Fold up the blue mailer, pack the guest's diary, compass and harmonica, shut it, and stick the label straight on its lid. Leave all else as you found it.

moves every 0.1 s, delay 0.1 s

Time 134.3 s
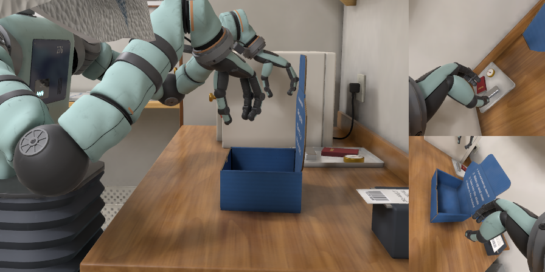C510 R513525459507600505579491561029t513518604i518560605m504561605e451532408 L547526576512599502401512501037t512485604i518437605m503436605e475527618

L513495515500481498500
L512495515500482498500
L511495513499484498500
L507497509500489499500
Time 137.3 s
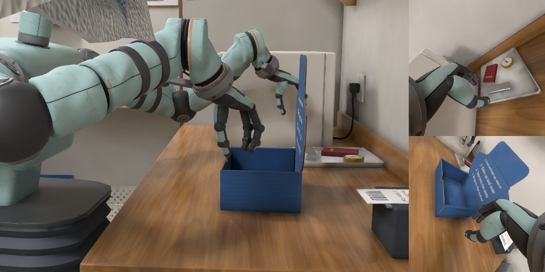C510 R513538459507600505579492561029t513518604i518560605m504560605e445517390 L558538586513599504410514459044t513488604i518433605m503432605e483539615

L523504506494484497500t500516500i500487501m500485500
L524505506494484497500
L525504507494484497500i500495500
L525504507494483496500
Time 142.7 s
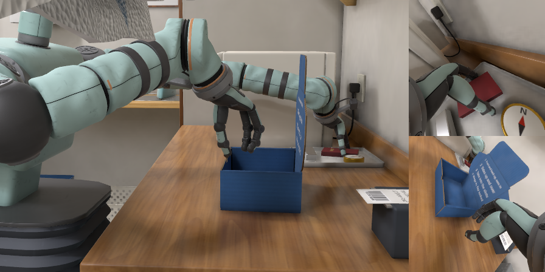C510 R513538459507600505579492561029t513518604i518560605m504560605e445517390 L595567595529595490468500405078t513505604i518415606m503415605e500514586

Lt500487500i500510499m500513500
Lt500488500i500511500m500513500
Lt500495500i500503500m500501500
Lt500487500i500507501m500502500
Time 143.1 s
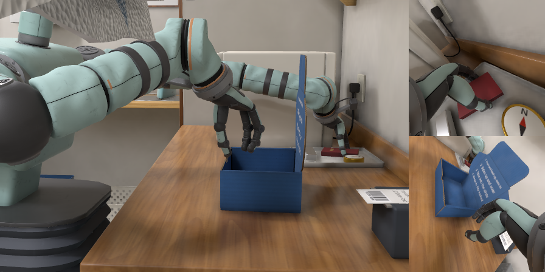C510 R513538459507600505579492561029t513518604i518560605m504560605e445517390 L595567595529595490468500405058t513496604i518425605m504425605e500514586

Lt501479499i499511500m500504500
Lt501477498i499513500m500506500
Lm500507500
hold
Li500514500
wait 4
L497490500
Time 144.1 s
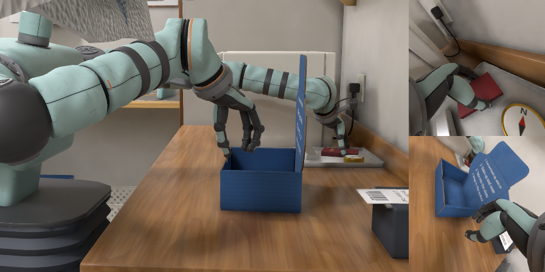C510 R513538459507600505579492561029t513518604i518560605m504560605e445517390 L595566595529595490468500405057t513494605i518425606m504425605e500514586

L496480499
L493469494499503500500
L488462489500507500500e495471521
L485458485500510500500e492468521
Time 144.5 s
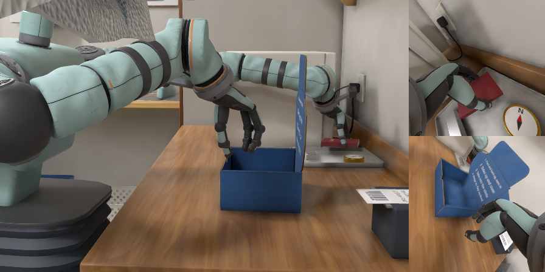C510 R513538459507600505579492561029t513518604i518560605m504560605e445517390 L594557593529595489465500406057t512494605i518425606m504424605e499508590

L482459482499512500500
L478465480500514500500
L475473480500517501500
L473483482500518501500
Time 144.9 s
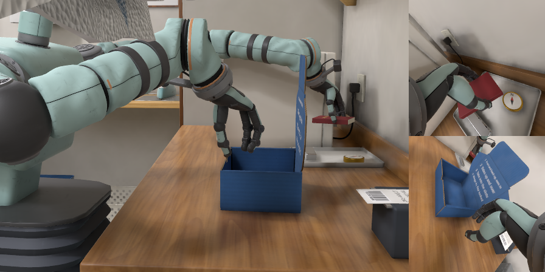C510 R513538459507600505579492561029t513518604i518560605m504560605e445517390 L586541585527595484447501415057t512494605i518425606m504424605e494495602

L471490484499518501500
L470495485499519501500
L471498485500519500500
L471499485500518500500
